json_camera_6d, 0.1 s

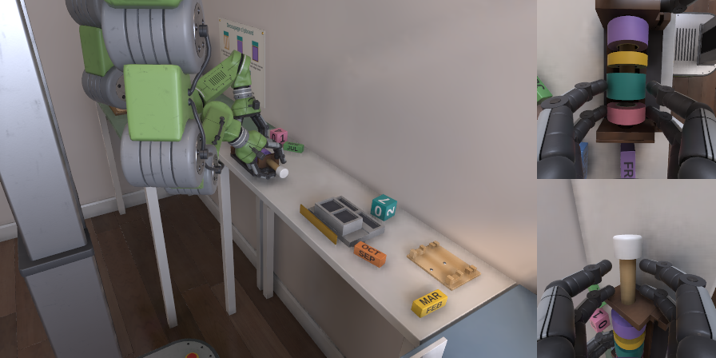R 17 -43 1184, 61 44 66, -61 79 4, 32, tips 18 -25 146, 18 23 146, -18 25 146, -18 -24 146. L -56 -115 1288, 17 97 20, -87 24 -43, 46, tips 18 31 146, 18 -31 147, -18 -32 147, -18 32 147. Base. Camera 586, 1 -87 -49
{"right": {"position": [0.017, -0.043, 1.184], "rotation": [0.500, 0.425, -0.754, -0.612, 0.790, 0.040], "gripper": 0.032, "thumb": [0.018, -0.025, 0.146], "index": [0.018, 0.023, 0.146], "middle": [-0.018, 0.025, 0.146], "ring": [-0.018, -0.024, 0.146]}, "left": {"position": [-0.056, -0.115, 1.288], "rotation": [0.468, 0.102, -0.878, -0.868, 0.239, -0.434], "gripper": 0.046, "thumb": [0.018, 0.031, 0.146], "index": [0.018, -0.031, 0.147], "middle": [-0.018, -0.032, 0.147], "ring": [-0.018, 0.032, 0.147]}, "base": [0.000, 0.000, 0.000]}

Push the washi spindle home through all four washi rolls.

{"right": {"position": [0.017, -0.043, 1.184], "rotation": [0.500, 0.425, -0.755, -0.612, 0.790, 0.039], "gripper": 0.039, "thumb": [0.018, -0.028, 0.147], "index": [0.018, 0.028, 0.147], "middle": [-0.018, 0.028, 0.146], "ring": [-0.018, -0.028, 0.147]}, "left": {"position": [-0.055, -0.115, 1.288], "rotation": [0.467, 0.103, -0.878, -0.868, 0.240, -0.434], "gripper": 0.046, "thumb": [0.018, 0.032, 0.147], "index": [0.018, -0.031, 0.147], "middle": [-0.018, -0.027, 0.146], "ring": [-0.018, 0.027, 0.146]}, "base": [0.000, 0.000, 0.000]}
